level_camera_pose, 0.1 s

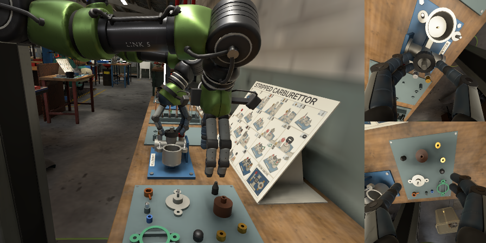R 66 184 398, 0 100 0, 7 0 -100, 99, tips 0 -59 145, 12 57 147, -12 57 147. L -23 227 656, 0 100 0, -90 0 -43, 45, tips 0 31 145, 12 -34 147, -12 -29 146. Base. Camera 331, 2 28 96, 100 -6 0
R517546349500600500507500400099t500500500i500500500m500500500 L494557414500600500410500457045t500500500i500500500m500500500 B500500500

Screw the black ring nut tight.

Ri500500499m500500499 L494556414500600500431500428042t500499500i500501500m500505499
